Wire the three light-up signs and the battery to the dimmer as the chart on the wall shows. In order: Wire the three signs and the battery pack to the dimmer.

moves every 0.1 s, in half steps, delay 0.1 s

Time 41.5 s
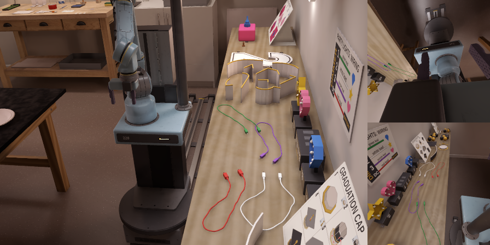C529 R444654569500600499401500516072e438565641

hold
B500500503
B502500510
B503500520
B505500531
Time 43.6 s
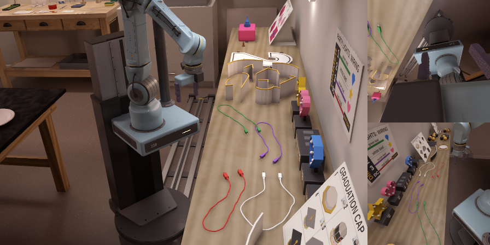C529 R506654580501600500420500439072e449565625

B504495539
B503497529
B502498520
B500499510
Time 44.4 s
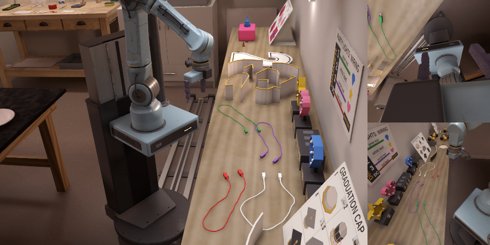C529 R512654586501600500428500430072e451565624

R520506511499504499460
R543518521497510497460
R566538532493516496460
R583556540490522493463
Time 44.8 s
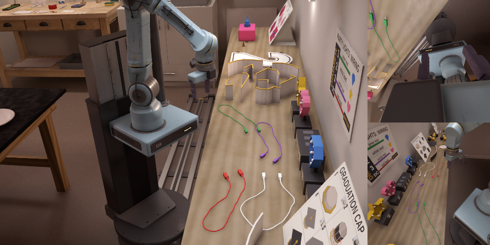C529 R518657589502600498425500434055e454565624

R592566545488526492500
R591570544487530491500
R586570542487530491500
R588572544486530492500
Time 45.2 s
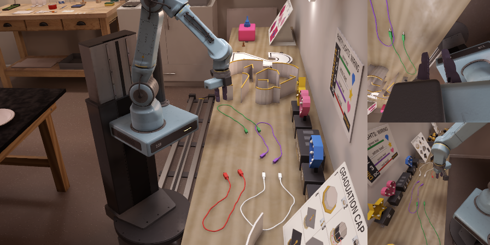C529 R537671599506599488413500450024e471567622

R586572542484530493500
R585574541486532495500
R585576538486530495500e610560564
R583576540486528495500
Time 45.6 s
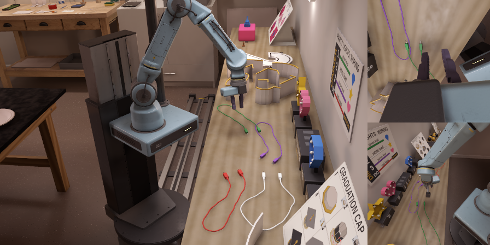C529 R556687608506597477404499472024e495576629

R582576541487526496500
R576576536489522498500
R565570530491516497500
R549556524496508499500
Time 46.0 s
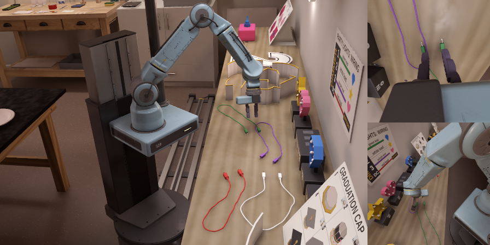C529 R573703617503594467401500489024e516592643

R529536513
R513520507
R503508503
hold
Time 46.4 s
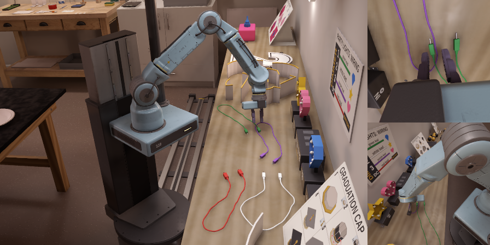C529 R578710619503594466400500491024e524601648

hold
hold
hold
R503516503
R506530505
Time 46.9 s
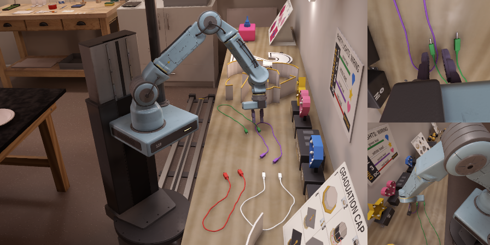C529 R578711619503594466400500491024e524601648

R506538505
R503536503
R501528501
R500518500
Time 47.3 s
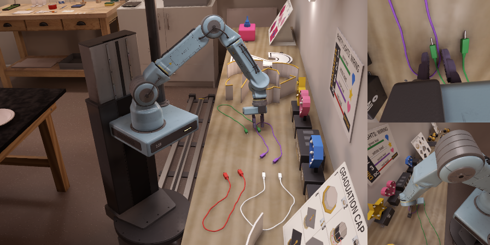C529 R579719620503594466400500491024e528607649

R499508499
R500504500
hold
R500500500500500500476
hold
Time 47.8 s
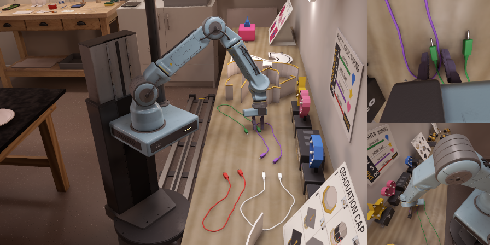C529 R579720620503594466400500491024e529608649

hold
hold
hold
hold
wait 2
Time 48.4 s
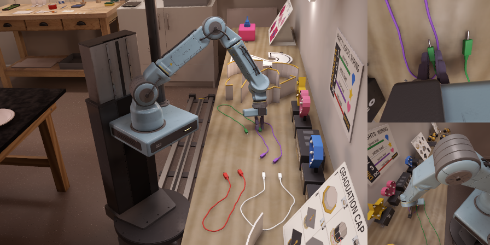C529 R579720620503594466400500491011e529608649

hold
hold
hold
hold
R500484500
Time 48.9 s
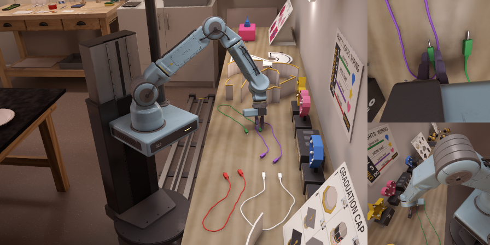C529 R579720620503594466400500491011e529608649

R500462503
R500438503
R503424500500496500500
R509430478500474500500
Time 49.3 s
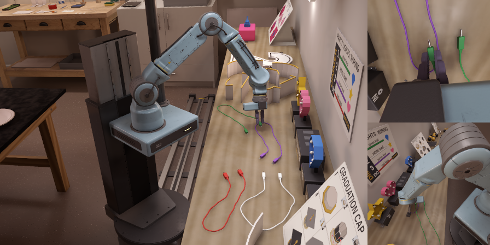C529 R580711621503594466400500491011e525603649

R518444454500448500500
R526466434500430500500
R530478430500422500500
R529488434500424500500
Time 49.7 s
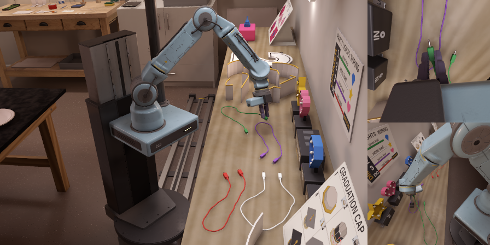C529 R584700610516594470412500452011e520594638

R529492440501428499500
R531496441501432499500
R532496440501432499500
R532498442501438499500
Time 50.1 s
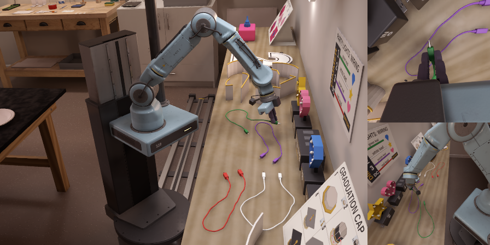C529 R590698596530594482449500414011e518593616

R536502446500448500500
R538504453500460500500
R530504468500478500500
R516504485
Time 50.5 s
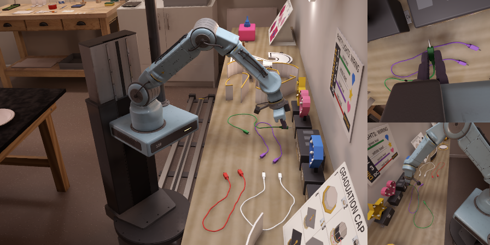C529 R598699585534594494482500402011e517599594

R508502497
hold
hold
hold
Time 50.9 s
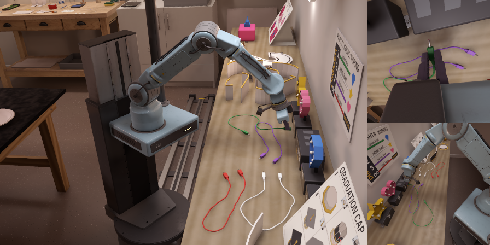C529 R600699584534594494483500401011e518601592

hold
hold
hold
hold
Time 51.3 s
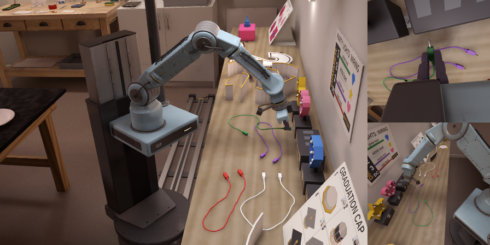C529 R600699585534594494483500401011e518601592

hold
hold
hold
hold
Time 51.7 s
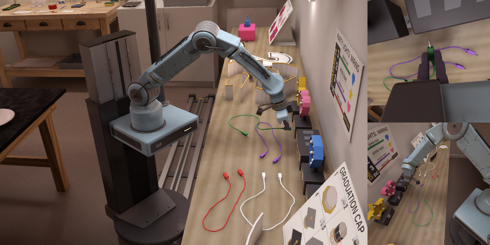C529 R600699585534594494483500401011e518601592

R500516500
R501534501
R501548501
R501550501
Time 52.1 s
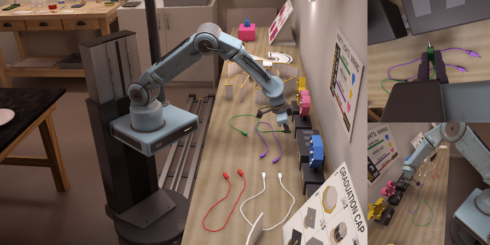C529 R600704585534594494483500401011e520603592

R504542501
R507532498
R508516497
R510506498
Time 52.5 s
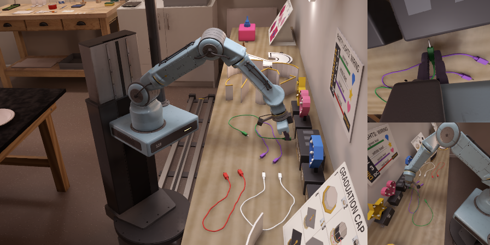C529 R601712584534594494483500401011e524608592

R513502498
R516502498
R520500497
R521500495501500499500
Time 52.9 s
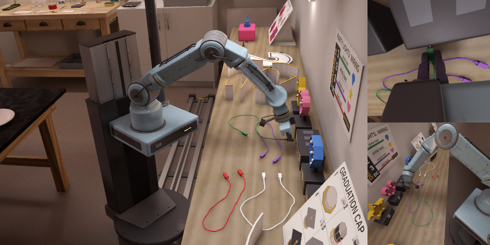C529 R603713584533594494483500402011e525610592

R527500495
R527500495
R527500495
R517500497498498496500
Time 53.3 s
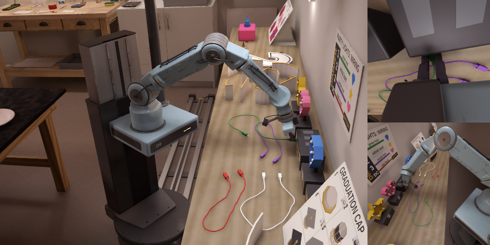C529 R606713584532595495482501402011e527613591

R510500498
R501500499
R500500500
hold
